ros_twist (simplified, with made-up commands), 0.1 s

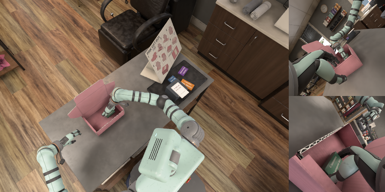R 575 -47 19, 17 0 -99, 1 100 0, 65, tips 13 1 104, 17 79 106, 3 79 105. L 539 217 129, 7 -42 -90, -15 89 -43, 40, tips 13 -13 105, 18 -65 105, 3 -65 105. Base. Camera 76 171 1252, 30 -35 -89, -70 -71 4

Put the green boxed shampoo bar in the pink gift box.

right_twist: {linear: {x: -0.001, y: 0.005, z: -0.003}, angular: {x: 0.00, y: 0.00, z: 0.00}}
right_gripper: {position: 0.052}
right_thumb: {thumb_x: 0.000, thumb_y: -0.052, thumb_z: 0.000}
right_index: {index_x: 0.000, index_y: 0.040, index_z: 0.000}
right_middle: {middle_x: 0.001, middle_y: 0.030, middle_z: 0.000}
left_twist: {linear: {x: 0.000, y: 0.000, z: 0.000}, angular: {x: 0.00, y: 0.00, z: 0.00}}
left_gripper: {position: 0.040}
left_thumb: {thumb_x: 0.000, thumb_y: 0.000, thumb_z: 0.000}
left_index: {index_x: 0.000, index_y: 0.000, index_z: 0.000}
left_middle: {middle_x: 0.000, middle_y: 0.000, middle_z: 0.000}
cmd_vel: {linear: {x: 0.000, y: 0.000}, angular: {z: 0.00}}
